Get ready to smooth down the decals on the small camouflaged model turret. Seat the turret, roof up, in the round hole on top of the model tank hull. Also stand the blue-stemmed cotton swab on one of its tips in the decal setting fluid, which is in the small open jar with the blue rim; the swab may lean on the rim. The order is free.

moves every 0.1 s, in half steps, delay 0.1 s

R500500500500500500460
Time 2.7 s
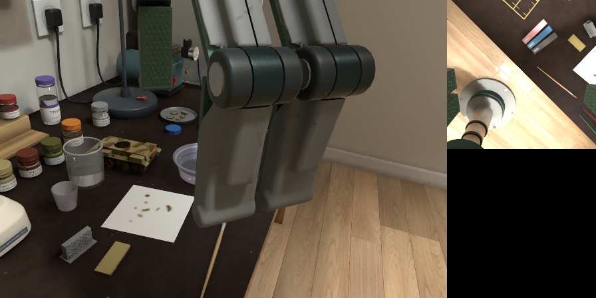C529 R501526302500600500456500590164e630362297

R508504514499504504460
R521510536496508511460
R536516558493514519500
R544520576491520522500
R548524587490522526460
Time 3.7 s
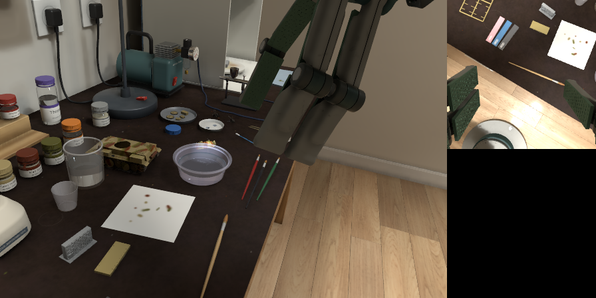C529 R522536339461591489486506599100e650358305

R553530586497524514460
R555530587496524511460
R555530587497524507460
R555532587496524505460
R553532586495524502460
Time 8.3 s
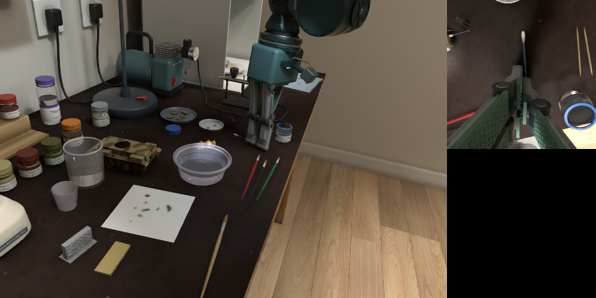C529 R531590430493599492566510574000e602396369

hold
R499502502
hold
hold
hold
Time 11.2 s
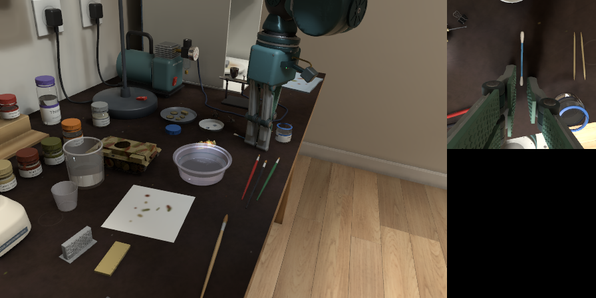C529 R532591432497600496560505580016e600397368

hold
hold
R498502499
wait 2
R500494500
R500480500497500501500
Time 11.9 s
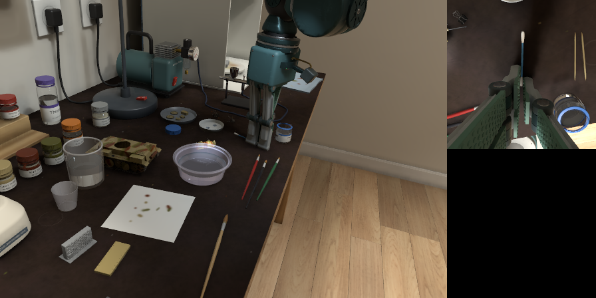C529 R532591432497600496560505580003e601396368

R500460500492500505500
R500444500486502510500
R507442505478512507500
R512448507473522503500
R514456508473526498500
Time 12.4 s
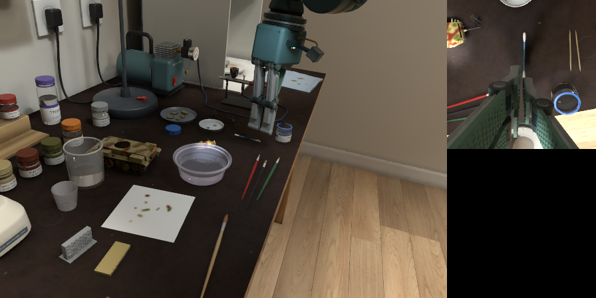C529 R533578432492598484565517574000e609391368

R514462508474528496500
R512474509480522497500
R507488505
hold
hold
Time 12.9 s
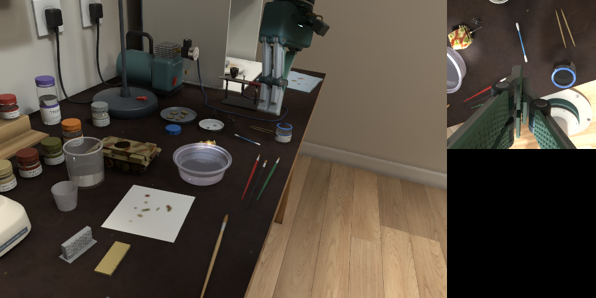C529 R536571433490595470577527559000e612391371

R499510497504496500516
R495520496511490500500
R491532495517484500500
R492540493519480501500
R491542490521480501500
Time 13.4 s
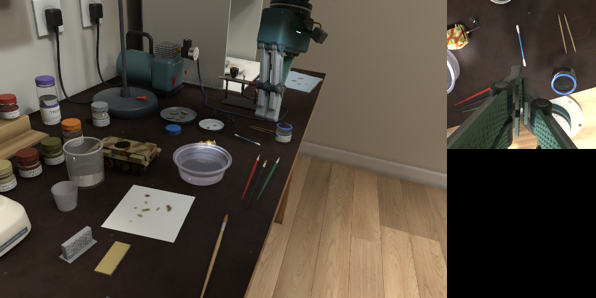C529 R535576433492597478571521568016e609392369

R492538493521482501500
R494528493517484500500
R497520497511488500500
R499510497506496500500
R499504497503500499500
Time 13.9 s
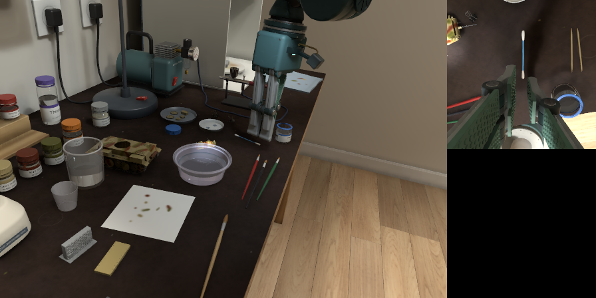C529 R533585431493599491560511579016e605393367

hold
R499500502
hold
hold
R501514498505498498500
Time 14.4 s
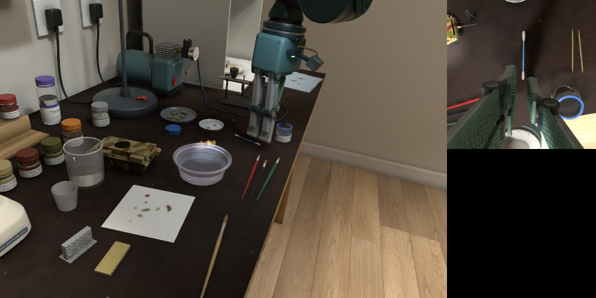C529 R533585431494599492560510579016e604393367

R501528496508498495500
R499530497
R502522501
R502510501
R500504500
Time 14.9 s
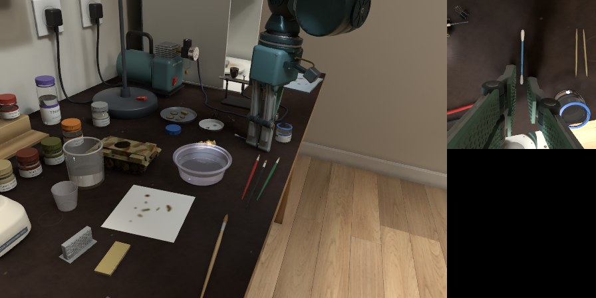C529 R533591431496600496559506580016e601396368

hold
R500506500500500500500
R500506500500500500484
hold
hold
hold
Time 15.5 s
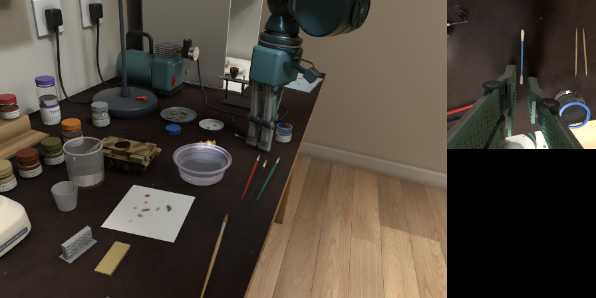C529 R533591431497600496559505580015e601396368

hold
hold
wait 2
R500496500
R500492500
R500486500497500501500
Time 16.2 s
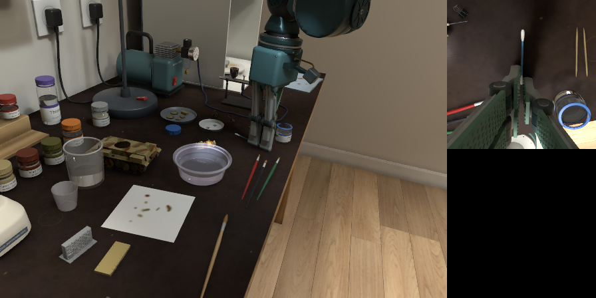C529 R533590431497600496559506580003e601396368

R500482500497500503500
R500480500494500504500
R500482500494500504500
R500490500497500503500
hold
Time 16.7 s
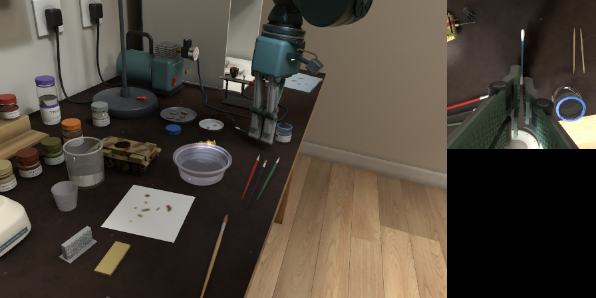C529 R533586431494599492559510580003e604393367

hold
R502484501494506500500
R504468501487514499500
R507458503479520499500
R510456508475524499500
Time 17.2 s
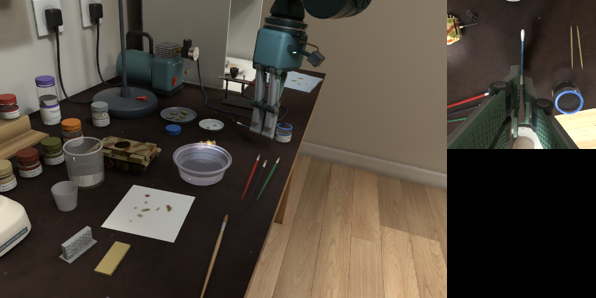C529 R534581431493599486565515575003e607392368

R514456509472524500500
R514458509472526500500
R515460512473526498500
R515462512473526498500
R512466509474526501500
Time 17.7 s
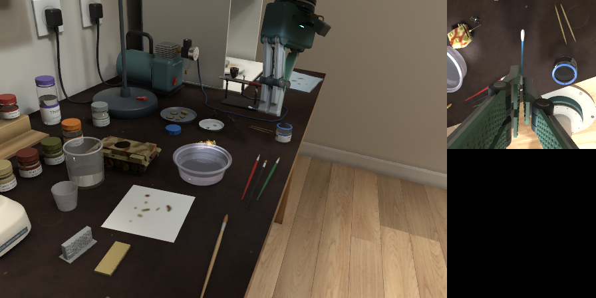C529 R537569433489593465581529551003e614392373

R512470509474526501500
R508476507474528501500
R504482506474528501500
R500488504475528503500
R500492504477530504500
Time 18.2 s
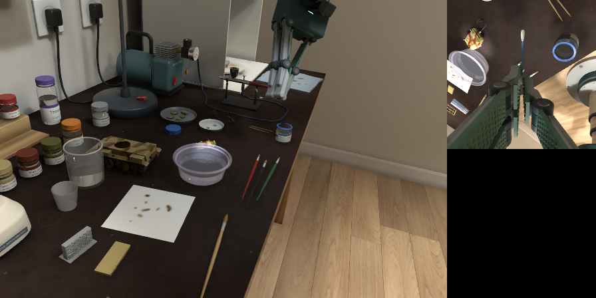C529 R539562435477583449590538520003e619394380

R501494503475530503500
R500496504476528502500
R500496504476528502500
R501496503476528502500
R501496503475526503500
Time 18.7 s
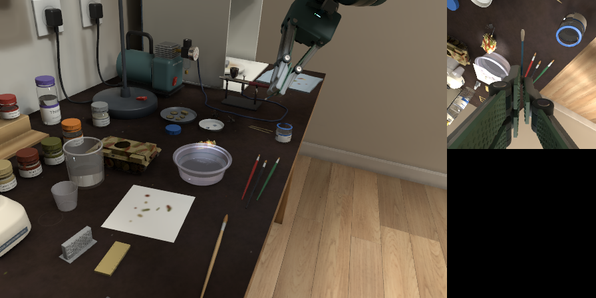C529 R539560436460570441590540485003e623398387

R500498504475526503500
R503500503474526501500
R504500501472524500500
R503500503472524500500
R505502504472524500500
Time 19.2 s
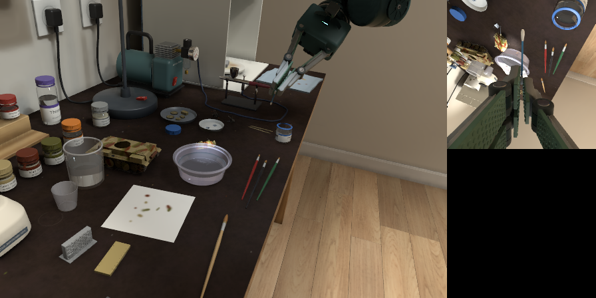C529 R540560437444555439582533454003e626404394

R506502502472522500500
R509504505472522500500
R511504506470520499500
R512504507470520501500
R514504508470518501500
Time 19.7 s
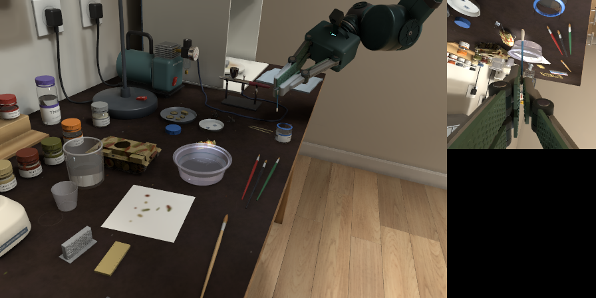C529 R542560438430539440569517430003e629411403

R514504508472518500500
R511506506477514500500
R509502504483510500500
R503502503492504499500
hold
